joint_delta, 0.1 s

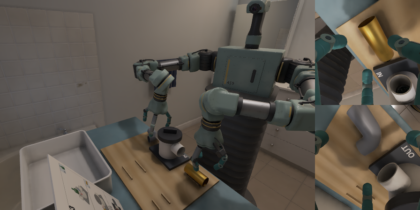R joints 77 48 -80 116 -148 129 114, 440 -267 102, 0 -17 -99, 6 98 -17, 116, tips 0 -66 146, 57 33 147, -57 33 147. L joints 82 15 -87 88 -134 111 22, 512 24 94, 0 0 -100, 97 -26 0, 66, tips 0 41 147, 35 -20 146, -36 -21 146. Torso joints 403. Base. Camera 1000 179 525, -73 -56 -40, -62 78 3

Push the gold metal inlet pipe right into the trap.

R500500500500500500499483t500513500i490494500m511494500 L480497494494490484506508t500504500i504498500m497499500 B500500500
